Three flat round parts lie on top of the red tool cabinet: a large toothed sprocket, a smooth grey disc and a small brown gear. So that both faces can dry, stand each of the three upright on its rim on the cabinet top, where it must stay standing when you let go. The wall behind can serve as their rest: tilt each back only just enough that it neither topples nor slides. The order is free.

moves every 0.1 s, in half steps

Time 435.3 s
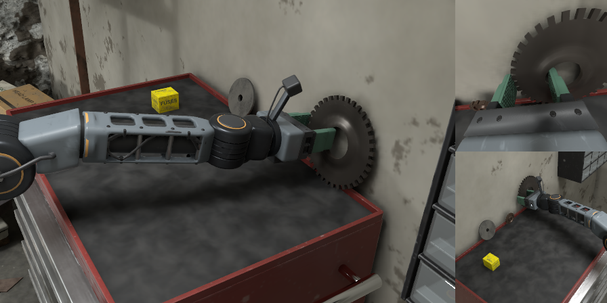C530 R544612455585516550551500414058e421598405

R499502501
R497498500499498499500
hold
hold
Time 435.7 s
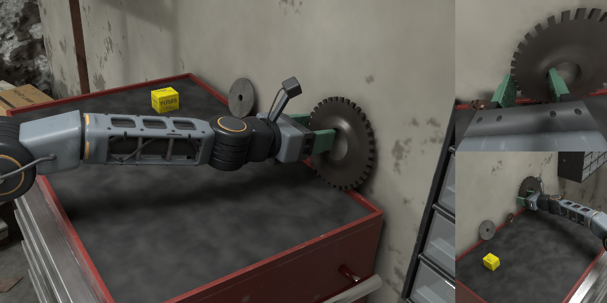C530 R544613455584516551552500414058e421598405

R500500500499500501531
hold
hold
hold
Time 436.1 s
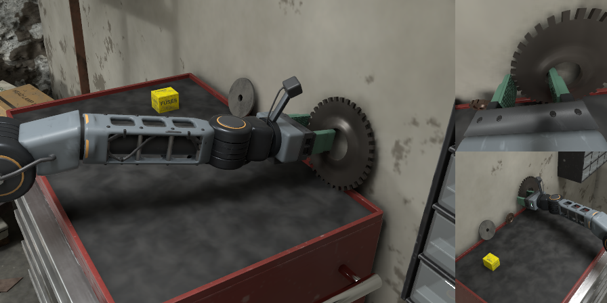C530 R544613455584517551551501414059e421598405

hold
R500500500
hold
hold
